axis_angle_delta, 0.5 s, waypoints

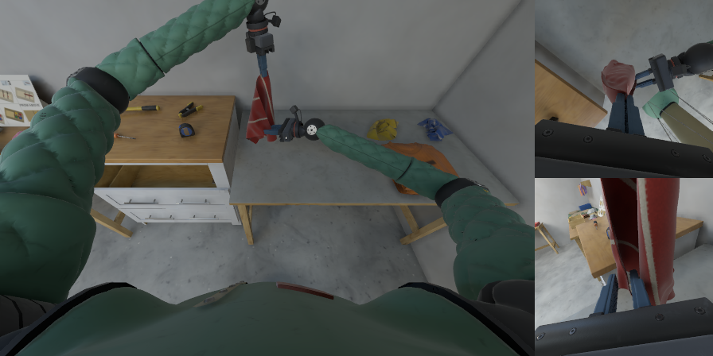R 799 -4 1037, 36 89 -29, 93 -38 0, 20. L 862 13 1252, -3 -12 -99, -86 -50 8, 2. Base. Head 0 53. Camera 141 -2 1554, 60 0 -80, 0 -100 0

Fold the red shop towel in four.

right position: -0.1 0.0 0.0; gripper: 0.6
left position: 0.0 0.0 0.0; rotation: -0.01 -0.12 -0.99 0.1; gripper: 0.0
base: 0.0 0.0 0.0
head: -0.1 0.0
